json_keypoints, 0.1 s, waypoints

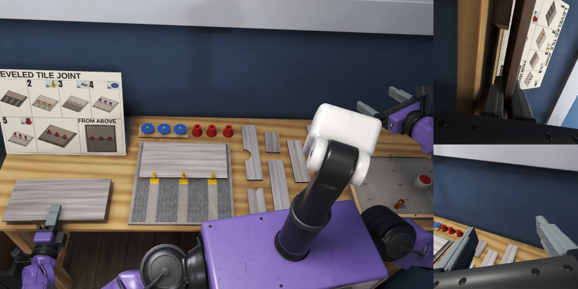R 418 -372 393, 94 16 -29, 23 -95 21, 94. L 415 570 31, 99 -14 -2, 2 0 100, 13. Base. Camera -183 236 1048, 60 -16 -78, -19 -98 6
{"right": {"points": [304.7, -391.4, 428.0, 405.0, -318.2, 380.9, 430.7, -426.6, 404.7]}, "left": {"points": [295.9, 586.9, 34.3, 415.1, 570.0, 48.1, 414.3, 570.0, 14.7]}, "base": [0.0, 0.0, 0.000]}

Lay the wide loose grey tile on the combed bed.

{"right": {"points": [303.2, -393.8, 426.7, 403.6, -320.4, 380.0, 429.2, -428.9, 403.6]}, "left": {"points": [273.0, 520.4, 61.6, 391.7, 503.0, 71.4, 391.7, 503.2, 51.4]}, "base": [0.3, 0.0, 0.001]}
